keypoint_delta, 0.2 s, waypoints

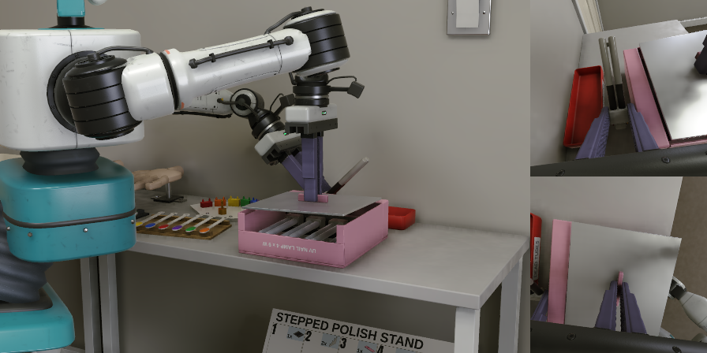R 87 313 1419, 1 100 -5, -48 -4 -88, 7. L 120 352 1579, 62 71 -34, -49 0 -87, 32. Base. Camera 416, 0 19 98, 100 1 0

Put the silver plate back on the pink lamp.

R500506500497500496503500508 L500499501515501527485501472 B500500500
